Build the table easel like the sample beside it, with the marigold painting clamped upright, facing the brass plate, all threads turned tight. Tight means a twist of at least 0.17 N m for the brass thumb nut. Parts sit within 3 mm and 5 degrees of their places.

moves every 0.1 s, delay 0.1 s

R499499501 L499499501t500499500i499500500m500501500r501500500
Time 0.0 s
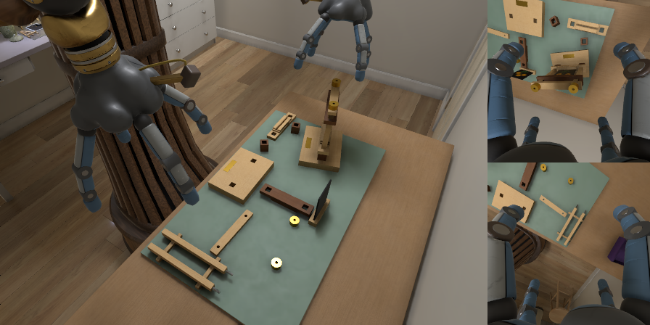C546 R460594342516599499427511433195t500390679i609500679m500609679r391500679e352548374 L559610450490597478461517591195t500610679i610500679m500390679r390500679e511563552

R499498501t500506500i494500500m500494500r506500500 L499498501t500494500i494500500m500506500r506500500
R499495501t500512500i489500500m500489500r511500500 L500496501t500488500i488500500m500512500r512500500
Rt500511500i489500500m500489500r511500500 L500495502t500489500i488500500m500512500r512500500
Rt500509500i489500500m500489500r511500500 Lt500491500i489500500m500511500r511500500
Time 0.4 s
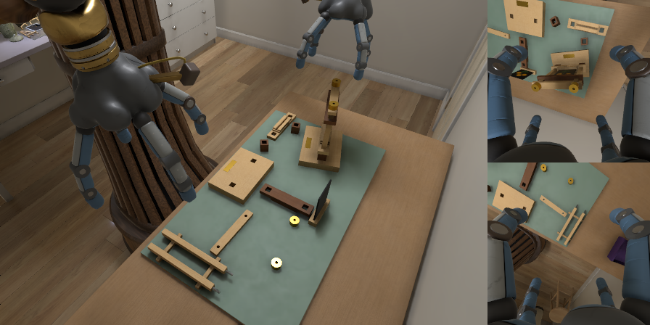C546 R460593342516599499427511433178t500401679i599500679m500599679r401500679e352548374 L559609450490597478462517591178t500599679i599500679m500401679r402500679e511563552

R500499502t500506500i489500500m500489500r511500500 Lt500494500i489500500m500511500r511500500
Rt500505500i489500500m500489500r511500500 Lt500495500i489500500m500511500r511500500
Rt500505500i489500500m500489500r511500500 Lt500495500i489500500m500511500r511500500
Rt500507500i489500500m500489500r511500500 Lt500493500i489500500m500511500r511500500
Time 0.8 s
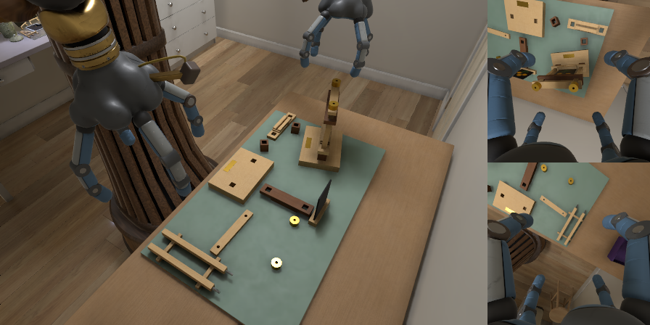C546 R460593342516599499427511433158t500409679i586500679m500586679r414500679e352548374 L559609450490597478462517591157t500591679i586500679m500414679r414500679e511563552

Rt500508500i489500500m500489500r511500500 Lt500492500i489500500m500511500r511500500
R499498502t500508500i489500500m500489500r511500500 L499499502t500491500i489500500m500511500r511500500
Rt500508500i489500500m500489500r511500500 Lt500491500i488500500m500512500r512500500
Rt500509500i489500500m500489500r511500500 Lt500491500i488500500m500512500r512500500
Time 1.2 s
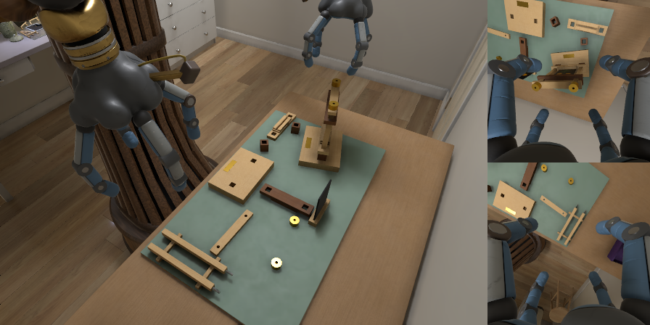C546 R460593342516599499427511433135t500418679i573500679m500573679r427500679e352548374 L559608450490597478462517591133t500581679i572500679m500428679r428500679e511563552

Rt500509500i488500500m500488500r512500500 Lt500491500i488500500m500512500r512500500
Rt500509500i488500500m500488500r512500500 Lt500491500i488500500m500512500r512500500
Rt500509500i488500500m500488500r512500500 Lt500490500i488500500m500512500r512500500
Rt500511500i487500500m500487500r513500500 Lt500488500i488500500m500512500r512500500
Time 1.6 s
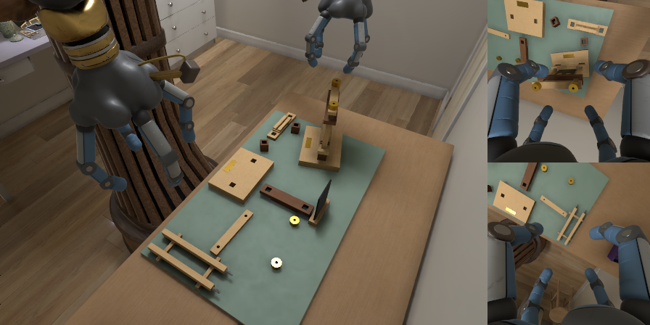C546 R460593342516599499427511433110t500430679i559500679m500559679r441500679e352548374 L559608450490597478462517591107t500569679i558500679m500442679r442500679e511563552

Rt500512500i487500500m500487500r513500500 Lt500488500i487500500m500513500r513500500 B501498502
Rt500512500i487500500m500487500r513500500 Lt500488500i487500500m500513500r513500500 B504490509
Rt500513500i487500500m500487500r513500500 Lt500487500i487500500m500513500r513500500 B509477520
Rt500513499i487500499m500487499r513500499 Lt500487500i487500500m500513500r513500500 B514465531
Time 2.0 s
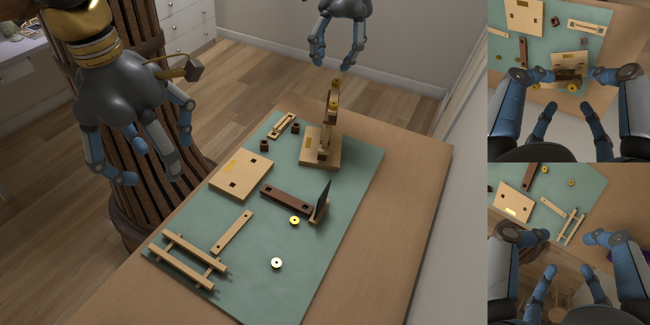C546 R464592341516599499429511430079t500445679i544500679m500544679r456500679e355548368 L559609451491597477459517589077t500553679i543500679m500457679r457500679e508563550

Rt500513499i487500499m500487499r513500499 Lt500487500i487500500m500513500r513500500 B518457539
Rt500513500i494500500m500494500r506500500 Lt500487500i494500500m500506500r506500500 B521450544
Rt500512500i495500500m500495500r505500500 Lt500487499i494500499m500506499r506500499 B522447548
Rt500512500 Lt500497499i494500498m500506498r506500498 B522447549
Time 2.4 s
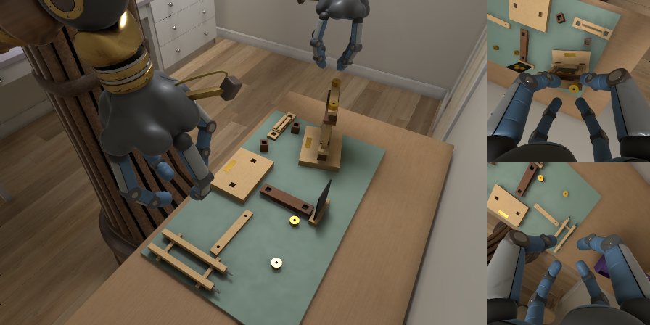C546 R478593326516599502439511422052t500462679i533500679m500533679r467500679e366548340 L558609448494597477447517583049t500537679i532500679m500468679r468500679e494563542

Rt500505498i488500496m500488496r512500496 Lt500490495i480500491m500520491r520500491 B521451546
Rt500501500i499500500m500499500r501500500 Lt500496500i499500500m500501500r501500500 B519457540
Rt500502499i497500499m500497499r503500499 Lt500498501i504500502 B515466532
Rt500512495i487500493m500487493r513500493 Lt500501502 B510476522
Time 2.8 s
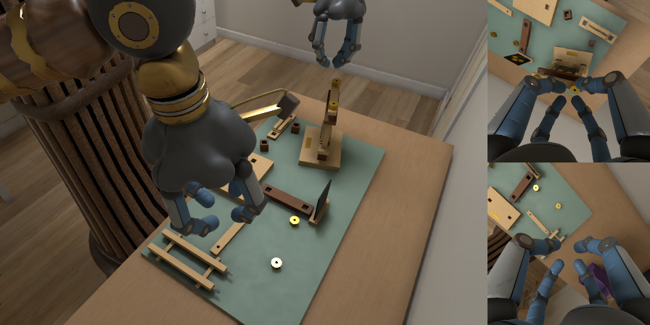C546 R493593316515599504449511415041t500467678i528500678m500528678r472500678e381548317 L557608448497597476437517576036t500531678i525500677m500475677r475500677e482563533

Rt500502501i503500501m500503501r497500501 Lt500495498i493500497m500507497r507500497 B504488512
Rt500503499i495500498m500495498r505500498 Lt500485493i478500488m500522488r522500488
Rt500495504i510500505m500510505r490500505 L498499504t500499500i498500499m500502499r502500499
Rt500497502 Lt500505503i510500504m500490504r490500504
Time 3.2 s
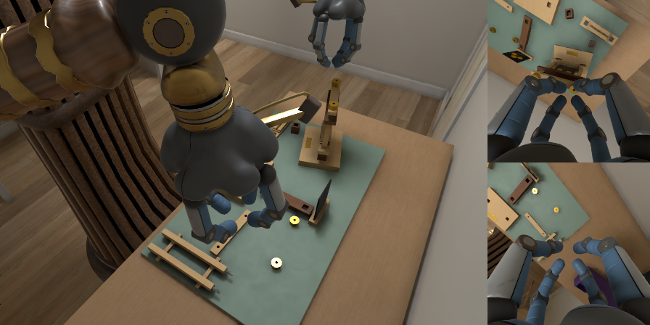C546 R496592316515599504451511414032t500472677i524500676m500524676r476500676e383548313 L557608449498597476436517575016t500522674i514500671m500486671r486500671e480563532

hold
Rt500499500 Lt500503502i509500504m500491504r491500504
Ri501500500m500501500r499500500
hold
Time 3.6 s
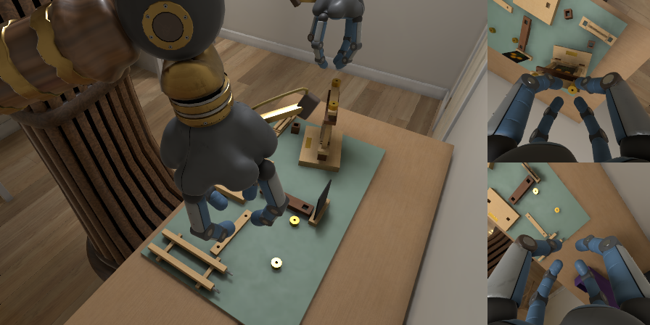C546 R496593316515599504451511414041t500469679i530500679m500530679r470500679e384548313 L557609449497597476436517575039t500530679i529500679m500471679r471500679e481563531

hold
hold
R499499501 L498500502t500499500i499500500
R497502495498500499500 L494504500500502499500
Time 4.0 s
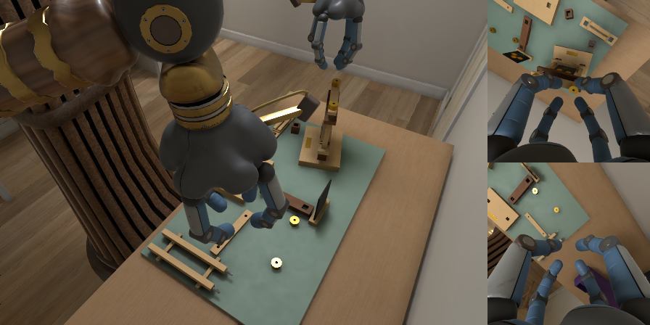C546 R496593316515599504451511414042t500469679i531500679m500531679r469500679e383548313 L557609449497597476436517575039t500530679i529500679m500471679r471500679e480563531

R494507487495501498500 L488510498501504497500
R489513476492502497500 L477519495501508495500
R485518466489502496500e477500504 L467527493501511493500
R483520462487502495500e474500504 L463531492502513492500e468509506
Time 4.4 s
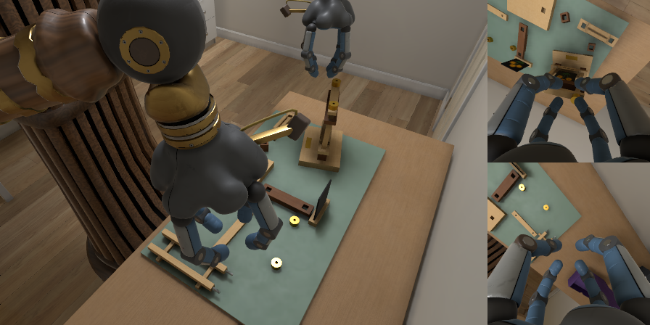C546 R492599305519598493449504414042t500469679i531500679m500531679r469500679e376549315 L548617446502597477446520582039t500529679i529500679m500471679r471500679e469567531

R484520462487502495500e475501506 L462533492502514491500e477503514
R487518467488502496500e480502507 L464536494502514492500
R490514475490502497500e485501506 L465537494502514492500e499490527
R493509484493501498500 L466538493502514492500e511485530
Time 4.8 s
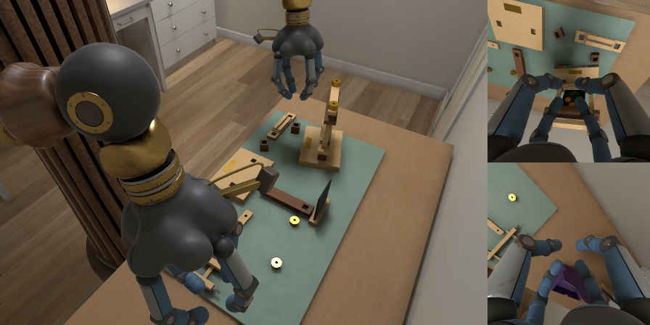C546 R487607289525594476447493416042t500469679i531500679m500531679r469500679e366549318 L532633442511597479468523592039t500529679i529500679m500471679r471500679e462566540

R496505491496500498500 L466538494502514492500e518484526
R498502496498500499500 L467538494501514493500e519485518
L469536495501513493500
L474530496501511494500
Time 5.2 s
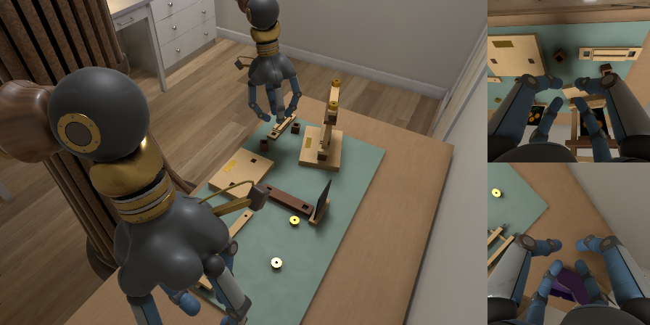C546 R486608286526592472447490416042t500469679i531500679m500531679r469500679e364549318 L519650439518596479490523597039t500529679i529500679m500471679r471500679e468560549

L480523496501509495500
L487516498500506497500
L492509499500504498500
L496504501
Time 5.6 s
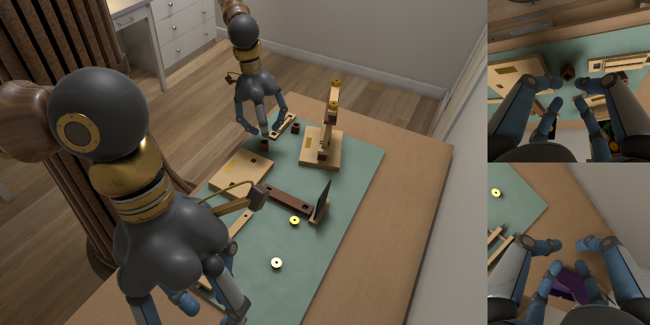C546 R486608286526592472446490416042t500469679i531500679m500531679r469500679e364549319 L513657437522595478502522598039t500529679i529500679m500471679r471500679e468560549

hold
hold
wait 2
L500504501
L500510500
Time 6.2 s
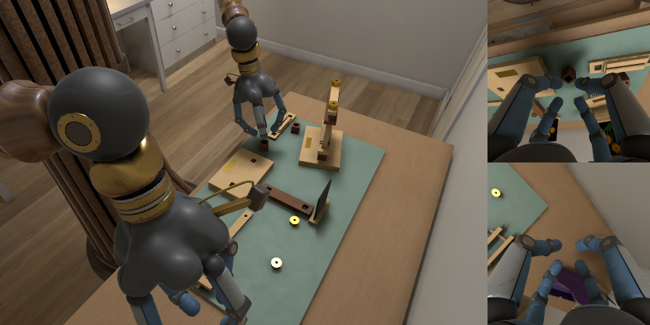C546 R486608286526592472446490416042t500469679i531500679m500531679r469500679e364549319 L512658437522595478502522598039t500529679i529500679m500471679r471500679e468560548

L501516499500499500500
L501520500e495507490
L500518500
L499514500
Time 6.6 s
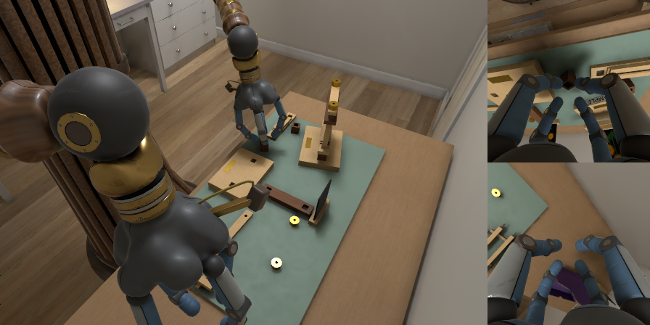C546 R486608286526592472446490416042t500469679i531500679m500531679r469500679e364549318 L513666437522595478501522598039t500529679i529500679m500471679r471500679e467563545

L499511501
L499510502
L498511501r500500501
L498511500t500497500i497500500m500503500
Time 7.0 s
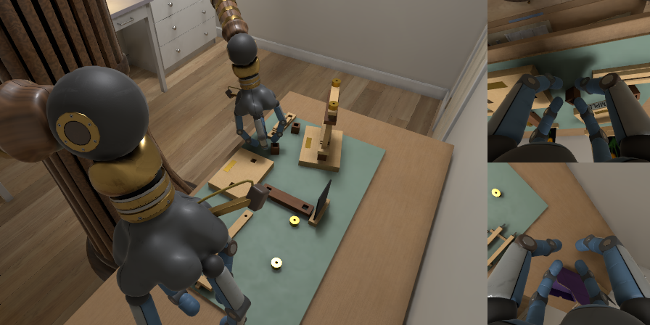C546 R486608286527592472446490416042t500469679i531500679m500531679r469500679e364549318 L513668437524595478501522597039t500529679i529500679m500471679r471498677e467563544

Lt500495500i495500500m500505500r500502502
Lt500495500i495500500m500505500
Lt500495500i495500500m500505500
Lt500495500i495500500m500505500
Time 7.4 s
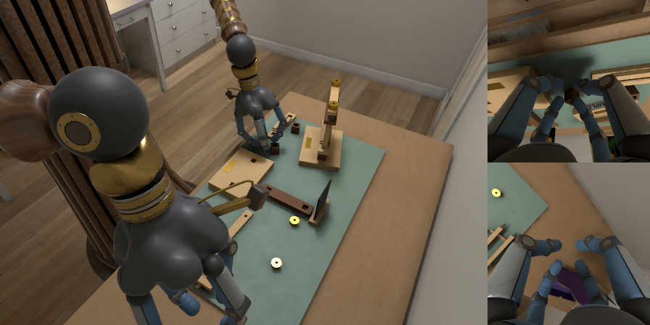C546 R486608286527592472446490416042t500469679i531500679m500531679r469500679e364549318 L514669437525594478501522597029t500524679i524500679m500475679r472498675e466563544

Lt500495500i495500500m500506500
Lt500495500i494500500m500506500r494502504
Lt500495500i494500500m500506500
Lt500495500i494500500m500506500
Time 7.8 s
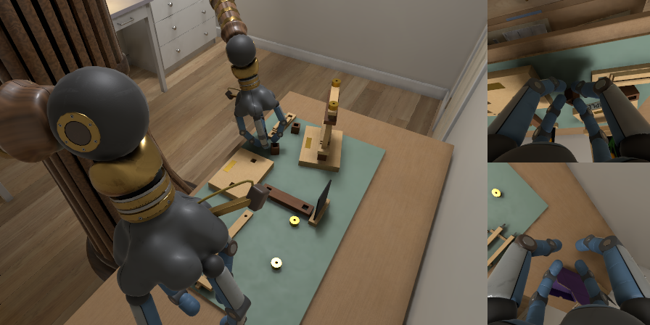C546 R486608286527592472446490416042t500469679i531500679m500531679r469500679e364549318 L514669437525594478501522597017t500518679i518500679m500481679r471498675e466563544

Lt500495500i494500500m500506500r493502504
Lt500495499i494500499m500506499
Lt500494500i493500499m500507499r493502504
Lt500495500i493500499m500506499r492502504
